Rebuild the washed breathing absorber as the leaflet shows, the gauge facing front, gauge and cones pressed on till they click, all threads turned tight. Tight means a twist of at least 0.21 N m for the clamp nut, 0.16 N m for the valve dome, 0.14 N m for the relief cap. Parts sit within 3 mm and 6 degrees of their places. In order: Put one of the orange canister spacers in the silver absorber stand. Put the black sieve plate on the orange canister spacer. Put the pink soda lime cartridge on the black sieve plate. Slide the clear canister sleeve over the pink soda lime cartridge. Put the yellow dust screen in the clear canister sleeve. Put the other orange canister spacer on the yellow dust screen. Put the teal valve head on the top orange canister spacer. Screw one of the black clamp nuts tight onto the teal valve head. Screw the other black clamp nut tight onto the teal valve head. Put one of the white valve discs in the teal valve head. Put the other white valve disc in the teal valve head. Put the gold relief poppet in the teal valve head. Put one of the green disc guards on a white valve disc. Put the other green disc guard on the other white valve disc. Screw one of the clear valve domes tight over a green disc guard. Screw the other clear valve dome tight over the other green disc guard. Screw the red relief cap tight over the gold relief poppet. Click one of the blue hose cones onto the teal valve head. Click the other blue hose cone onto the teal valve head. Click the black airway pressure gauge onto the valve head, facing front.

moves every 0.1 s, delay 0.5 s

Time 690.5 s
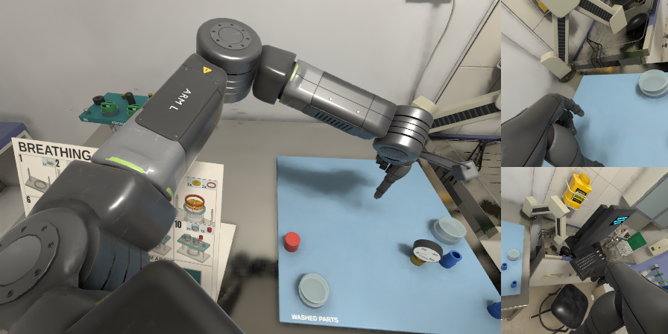C545 R633519233500600500567500574096t515488623i521606624m504606625r487607622l472604602e617534169 L585610339499600501425500434055t516501625i515406626m506457574r490460566l478461559e492541343 E541545

L533510483500511499500
L523519487500507499500
L511521493500503499500e511524490
L502517498500501499500e503521497
L498509500e502513499
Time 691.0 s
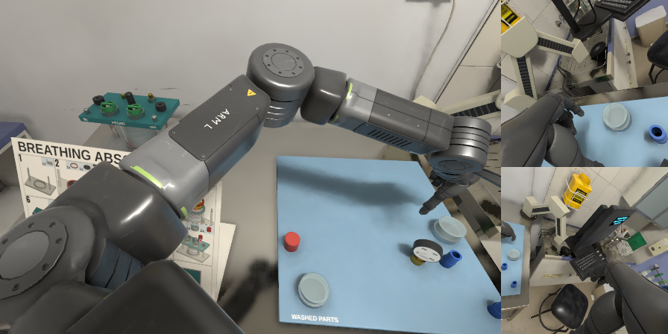C545 R632519233500600500567500574096t515488623i521606624m504606625r487607622l472604602e617533170 L609612326500600500410500457055t516501625i515406626m506457574r490460566l478461559e510547333 E541545

L498502501500500500500
hold
hold
hold
hold
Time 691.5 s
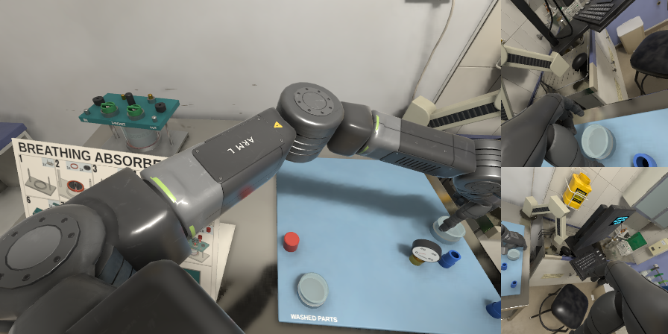C545 R632519233500600500567500574096t515488623i521606624m504606625r487607622l472604602e617533170 L620621320500600500405500468055t516501625i515406626m506457574r490460566l478461559e519557326 E541545

L498506501t500496500i500503500
L497513502
L498515501i500503500
L499513500t499496500i499503500e499516498
L499508500i499503500e500514498
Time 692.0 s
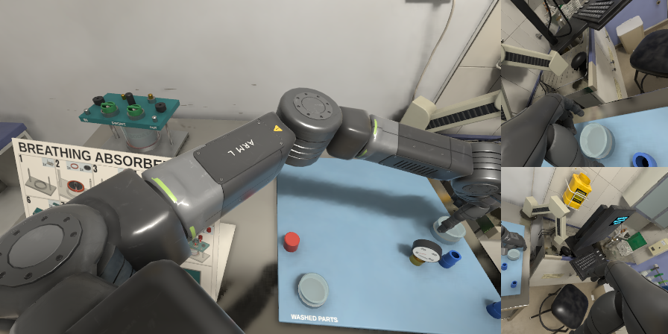C545 R632519233500600500567500574096t515488623i521606624m504606625r487607622l472604602e617534170 L620622320500600500405500468055t516501625i515406626m506457574r490460566l478461559e519559325 E541545

Lt500496500i500503500
Lt500497500i500503500
Lt500497500i500503500
Lt500497500i500503500
Lt500497500i500503500
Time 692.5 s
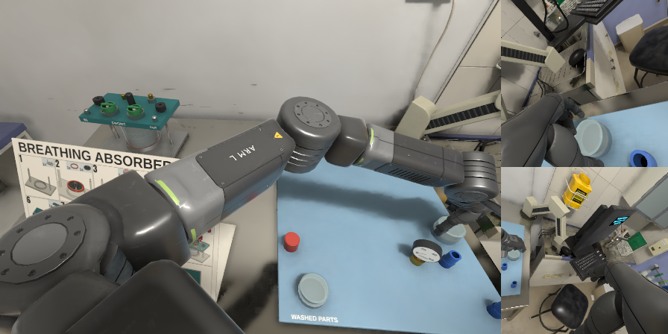C545 R632519233500600500567500574096t515488623i521606624m504606625r487607622l472604602e617533170 L620628321500600500405500469049t515497625i515409626m506457574r490460566l478461559e519563325 E541545

Lt500497500i500503500
Lt500497500i500503500
Lt500497500i500504500
Lt500497500
Lt500497500i500504500
Lt500499500i500502500
L498499500500501500500t501494499i501506499m500500498r500500498l501500498
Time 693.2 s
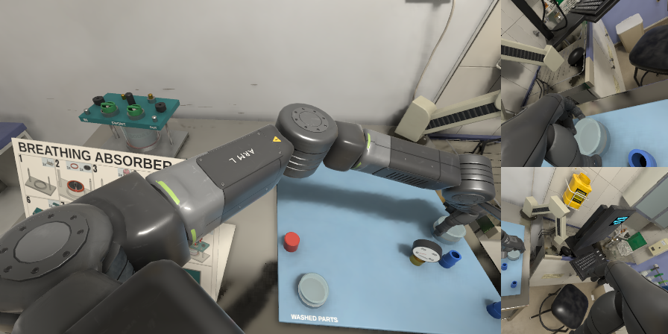C545 R632519233500600500567500574096t515488623i521606624m504606625r487607622l472604602e617534170 L620629321500600500405500468038t515490625i515417626m506457574r490460566l478461559e519565325 E541545

Lt500491499i501509499m501500497r500500497
Ll501499497
Lt500489499i501511499m500500497r500500497
Lm500500497r500500497l501500497
Lt501489499m500500497r500500497l500500498
L499495499m500500497r500500497l500500498
L498486500m500500497r500500497l500500498
L493477502500498499500
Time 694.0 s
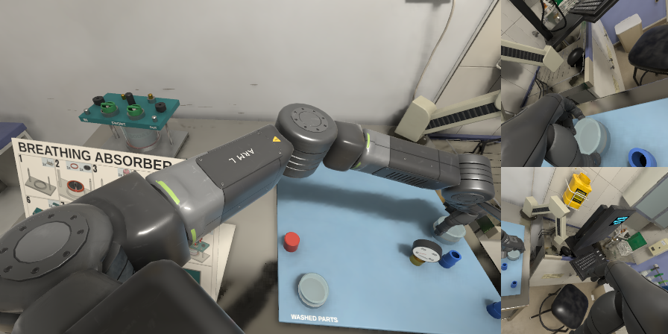C545 R632519233500600500567500574096t515488623i521606624m504606625r487607622l472604602e617534170 L619629321500600500405500469034t515487624i515420625m506457571r490460564l479461557e519565325 E541545

L481472509500494500500m500500497r500499497l500499498
L468472515500489500500
L458479520500485500500e470480525
L452487522500483500500m500499498r499499499l500499499e465484525
L450490523500483500500e463486523
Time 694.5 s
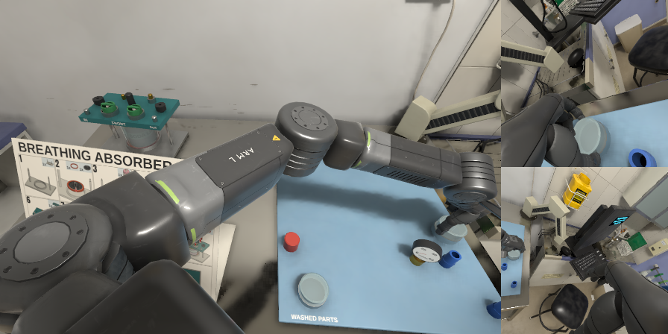C545 R632519233500600500567500574096t515488623i521606624m504606625r487607622l472604602e617534170 L619627321500600500405500469034t515487624i515420625m506456567r490460560l479460554e519564325 E541545

L450491523499483501500e465489519
L451489524499483501500m500499500r500498499e463489517
L451492523500484501500e463493515
L451491524500483500500e464491512
L450490524500483500500
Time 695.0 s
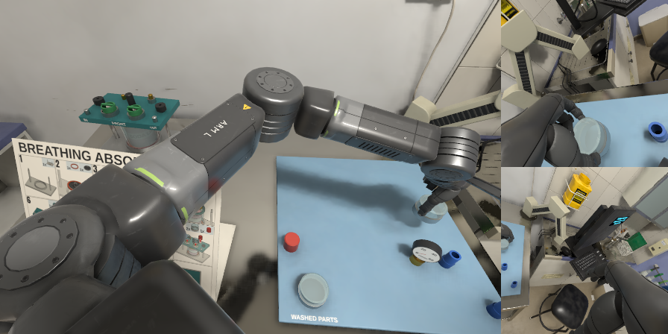C545 R632519233500600500567500574096t515488623i521606624m504606625r487607622l472604602e617533170 L603616329501600500414501450034t515487624i515420625m506456564r490459557l478459552e505554338 E541545

L449491523500483501500
L451489523500483501500
L451490524500483501500
L451490524500483501500e464493502
L450491523499483501500e461494501
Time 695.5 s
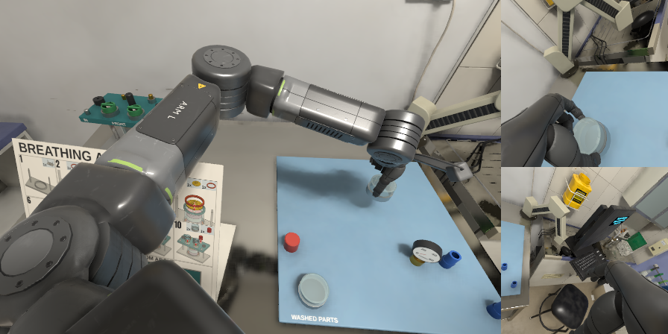C545 R633519233500600500567500574096t515488623i521606624m504606625r487607622l472604602e617534169 L577611342501600500433501426035t515487624i515420625m506455563r490457556l478459551e485549347 E541545

L450490523499483500500e461498499
L451491523500483500500e463498497
L451491523500483501500e465498495
L451489523500484501500
L451490523500484501500
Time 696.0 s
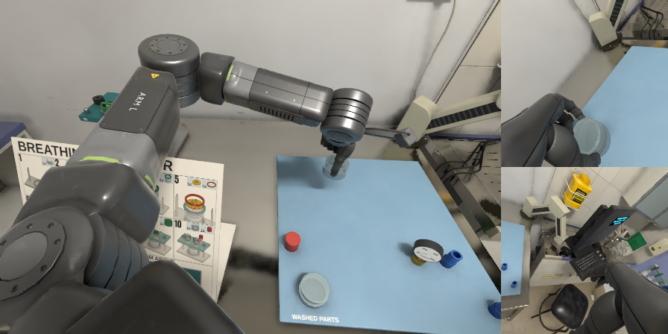C545 R633519232500600500567500574096t515488623i521606624m504606625r487607622l472604602e618533170 L552606355501600500460501408035t515487624i515420625m506455563r490457556l478459551e464546350 E541545

L451490523500483500500
L452492522500483500500t502489499i500511499
L456494521500485501500e472500490
L464498518500488501500
L479508510
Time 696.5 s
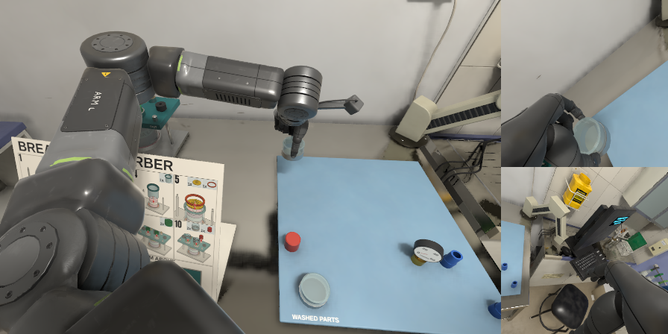C545 R633519232500600500567500574096t515488623i521606624m504606625r487607622l472604602e618533170 L526601368501600500490500400035t515487624i515420625m506455563r490457556l478459551e444545349 E541545

L491513504500498500500
L498508501
L500502500
hold
hold
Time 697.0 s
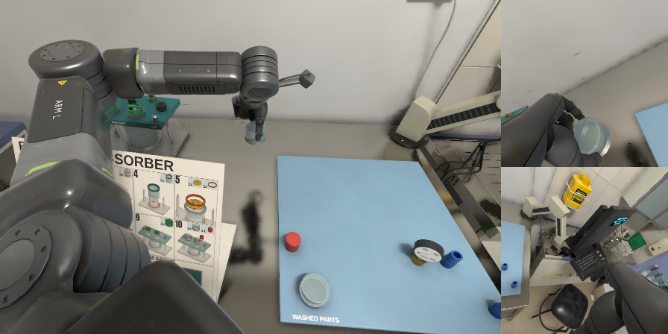C545 R633518233500600500567500574096t515488623i521606624m504606625r487607622l472604602e618533169 L503598380501600500518500402035t516487624i514420625m506455563r490457556l478459551e428547344 E541545

hold
Lt500489499
L501499499
hold
hold
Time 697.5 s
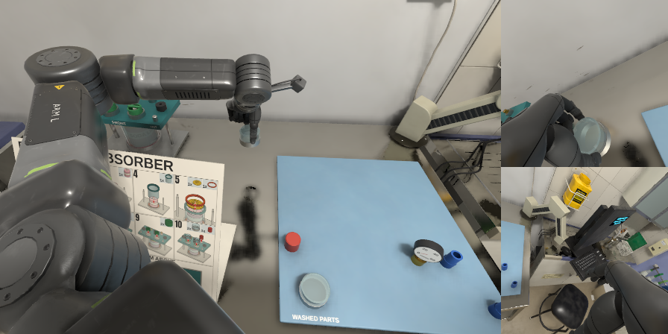C545 R633519233500600500567500574096t515488623i521606624m504606625r487607622l472604602e618533169 L500602381501600500520499402035t516487624i514420625m506455563r490457556l478459551e427548343 E541545

hold
B499502502
B495511510
Lt499489499i502511499 B489525522
B483537532
B481542536
B483538532
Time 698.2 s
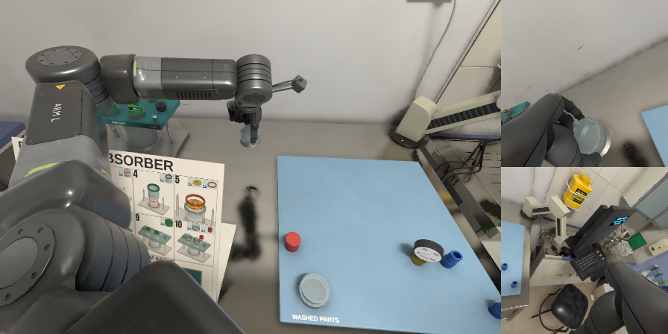C545 R633519233500600500567500574096t515488623i521606624m504606625r487607622l472604602e618533169 L501602381501600500520499402035t516487624i514420625m506455563r490457556l478459551e427548343 E541545

B488527523
B495511510
hold
hold
hold
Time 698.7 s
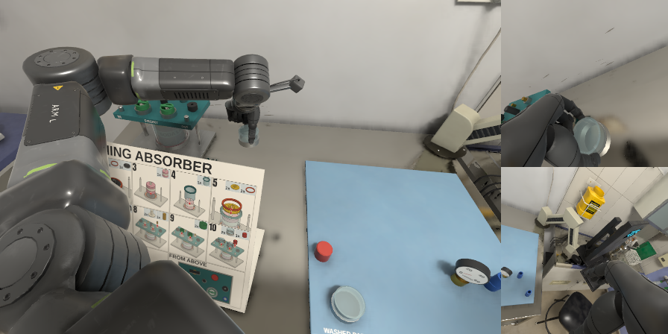C545 R631518233500600500567500574096t515488623i521606624m504606625r487607622l472604602e617533170 L499602381500600500520499402035t514487624i515420625m506455563r490457556l478459551e425549343 E541545

Lt502489499
hold
hold
hold
hold
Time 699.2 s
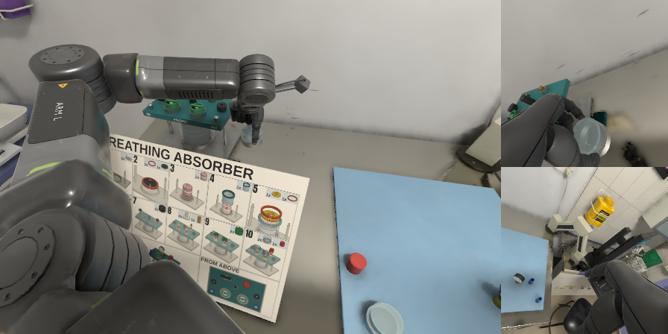C545 R634519231499600501567500574096t515488623i521606624m504606625r487607622l472604602e617534169 L502601380500600500520500402035t514487624i515420625m506455563r490457556l478459551e428548344 E541545

hold
hold
L499489500
L497478501
L491466504500498500500
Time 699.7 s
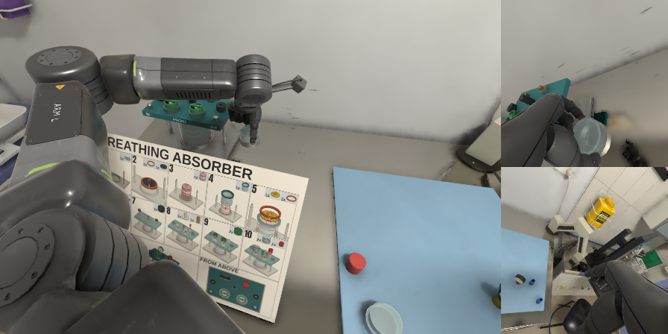C545 R633518233500600500567500574096t515488623i521606624m504606625r487607622l472604602e619533169 L501602381501600499520499402035t515487624i515420625m506455563r490457556l478459551e428548343 E541545

L484459507500496500500
L472463512500491500500
L462473517500485500500
L455482521500483500500
L452489523500483501500
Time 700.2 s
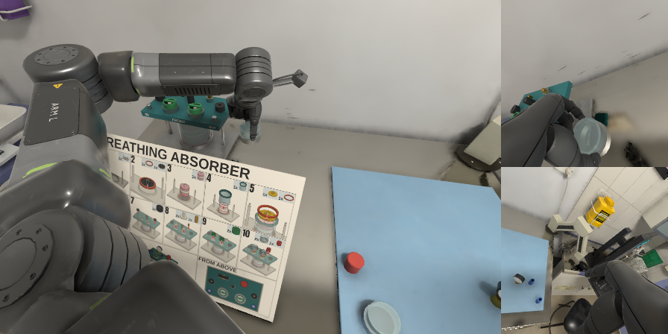C545 R633519233500600500567500574096t515488623i521606624m504606625r487607622l472604602e618533169 L500598381501600500520500402035t515487624i515420625m506455563r490457556l478459551e426547343 E541545

L452492523500483501500e485502491
L453493523500483501500e489501493
L453492523501483500500e491502494
L452493522501483501500e493501495
L453492522500483501500e495502497
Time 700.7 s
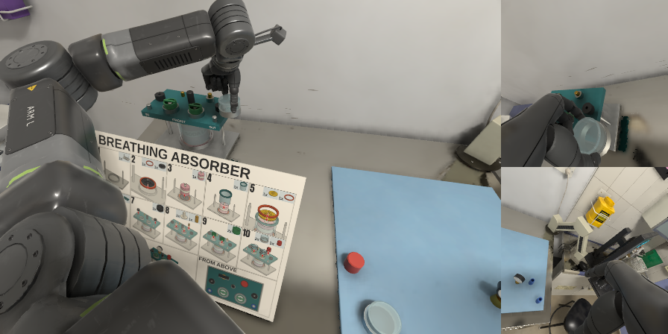C545 R633519233500600500567500574096t515488623i521606624m504606625r487607622l472604602e618533170 L484581389501600500539499408035t515487624i515420625m506455563r490457556l478459551e420546340 E541545

L455493521500483501500e498500498
L462502518500486501500
L470511514501491500500
L484517508501495500500
L494517503
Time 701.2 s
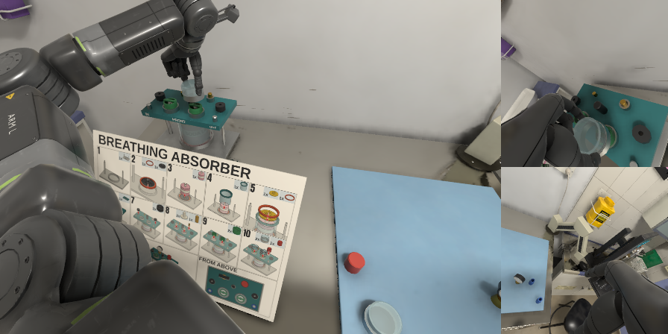C545 R633518232500600500567500574096t515488623i521606624m504606625r487607622l472604602e618533170 L459577402500600500566500425035t515487624i515420625m506455563r490457556l478459551e414547336 E541545

L500510500t502489499i500511499
hold
hold
hold
hold
